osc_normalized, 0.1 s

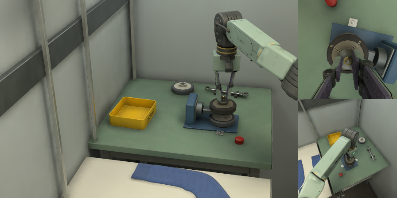R 683 -114 113, 0 0 -100, 99 11 0, 20. Camera 726 1209 766, 14 -88 -45, -99 -14 -3

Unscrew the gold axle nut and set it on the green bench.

[-0.001, 0.004, 0.000, 0.000, 0.000, -0.165, 0.67]
